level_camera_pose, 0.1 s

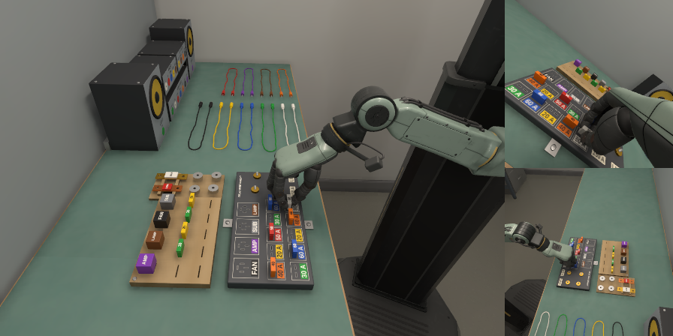R 94 481 476, -6 100 0, -100 -6 -3, 2, tips 19 46 148, 31 67 150, 7 67 150, -14 51 68. Base. Camera 525, 1 63 77, 100 -2 0
R523620369494600500400494497002t500500500i500500500m500500500r500500500 B500500500

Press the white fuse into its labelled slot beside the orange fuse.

R524624369495600500400495497000t503529487i497486494m500485493
